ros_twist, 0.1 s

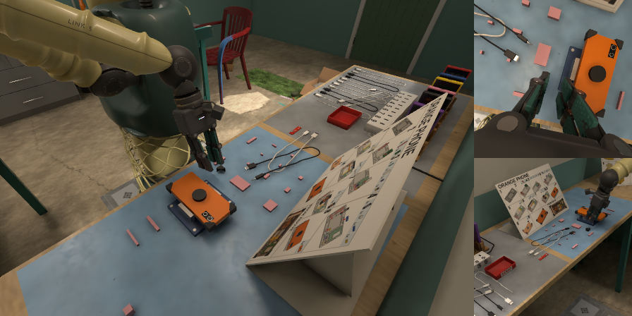R 575 -185 70, 34 0 -94, 0 -100 0, 24. Base. Camera 948 -448 480, -53 52 -67, 70 71 -1

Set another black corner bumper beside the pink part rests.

twist: {linear: {x: -0.027, y: -0.209, z: 0.045}, angular: {x: 0.00, y: 0.00, z: 0.00}}
gripper: {position: 0.024}
cmd_vel: {linear: {x: 0.000, y: 0.000}, angular: {z: 0.00}}
